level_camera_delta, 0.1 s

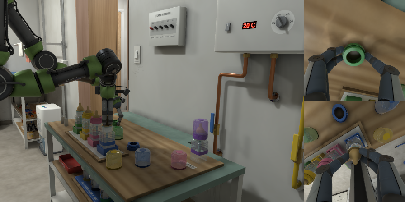R -169 247 912, -2 100 -1, 20 -1 -98, 23, tips 0 -20 146, 12 19 146, -12 20 146. L -204 370 1330, 0 100 0, 76 0 -65, 48, tips 0 33 145, 12 -32 146, -12 -32 147. Base. Camera 400, 0 18 98, 100 -2 0

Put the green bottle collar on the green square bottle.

R500491500500500500504t500497500i500503500m500503500 L500500500500500500485t500493498i500506499m500507499 B500500500
